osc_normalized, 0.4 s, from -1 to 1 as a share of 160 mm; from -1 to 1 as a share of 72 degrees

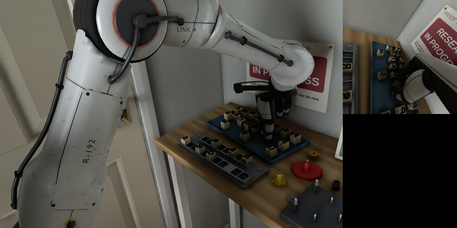R 654 -261 32, 0 -1 -100, 97 26 -1, 14, tips 21 42 177, 22 92 178, 9 62 106, -14 57 94, -31 55 85. Camera -93 -308 494, 80 39 -45, 36 -92 -15

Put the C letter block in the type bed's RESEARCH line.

[0.000, 0.000, 0.000, 0.000, 0.000, 0.000, 0.88, 0.002, 0.034, -0.005, 0.005, -0.031, -0.005, 0.000, 0.000, -0.007, 0.000, 0.000, 0.000, 0.000, 0.000, 0.000]
